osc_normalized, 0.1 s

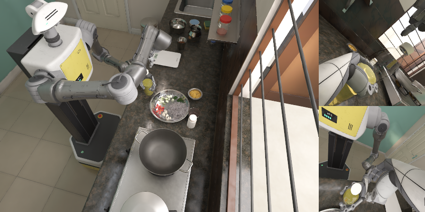R 454 177 280, 1 -2 -100, -89 46 -2, 44, tips 14 21 134, 26 80 136, 7 81 136, -11 43 71. L 465 125 118, 26 -96 -11, -97 -26 1, 38, tips 15 -29 131, 25 -97 138, 8 -69 136, -11 -83 131. Camera 731 -633 1094, -13 54 -83, 97 25 1

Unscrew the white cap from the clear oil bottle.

[0.000, 0.000, 0.000, 0.001, 0.001, -0.297, 0.17, 0.000, 0.000, 0.000, 0.000, 0.000, 0.000, 0.000, 0.000, 0.000, 0.000, 0.000, 0.000, -0.005, 0.025, -0.001, 0.000, 0.000, 0.000, 0.56, 0.000, 0.000, 0.000, 0.000, 0.000, 0.000, 0.000, 0.000, 0.000, 0.000, 0.018, -0.003]
